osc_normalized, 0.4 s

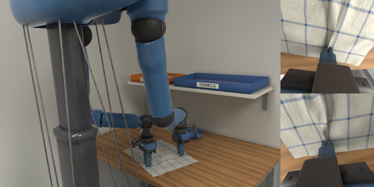R 471 -56 13, 1 0 -100, 30 95 0, 2. L 269 5 13, 0 1 -100, -30 -95 0, 2. Camera -565 -805 623, 69 69 -20, 70 -71 -5

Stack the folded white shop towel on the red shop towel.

[0.002, 0.004, 0.018, 0.000, 0.000, 0.000, 0.95, 0.000, 0.006, 0.018, 0.000, 0.000, 0.000, 1.00]
